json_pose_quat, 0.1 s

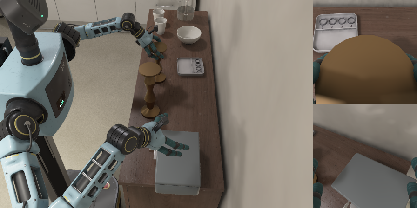R 506 -121 289, 60 56 -57, 55 -80 -22, 112, tips 19 -66 131, 19 66 131, -19 66 131, -19 -66 131. L 427 489 172, 67 0 -74, 0 -100 0, 78, tips 19 50 132, 19 -44 132, -19 -27 131, -19 31 131. Camera 498 -719 1052, -5 69 -72, 100 7 0
{"right": {"position": [0.506, -0.121, 0.289], "rotation": [0.228, -0.860, -0.214, -0.404], "gripper": 0.112, "thumb": [0.019, -0.066, 0.131], "index": [0.019, 0.066, 0.131], "middle": [-0.019, 0.066, 0.131], "ring": [-0.019, -0.066, 0.131]}, "left": {"position": [0.427, 0.489, 0.172], "rotation": [0.000, 0.933, -0.001, 0.359], "gripper": 0.078, "thumb": [0.019, 0.050, 0.132], "index": [0.019, -0.044, 0.132], "middle": [-0.019, -0.027, 0.131], "ring": [-0.019, 0.031, 0.131]}}

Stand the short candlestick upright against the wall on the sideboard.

{"right": {"position": [0.506, -0.120, 0.289], "rotation": [0.228, -0.859, -0.214, -0.405]}, "left": {"position": [0.432, 0.485, 0.187], "rotation": [0.000, 0.933, 0.000, 0.360], "gripper": 0.062, "thumb": [0.019, 0.020, 0.131], "index": [0.019, 0.002, 0.120], "middle": [-0.019, 0.017, 0.106], "ring": [-0.019, -0.016, 0.107]}}
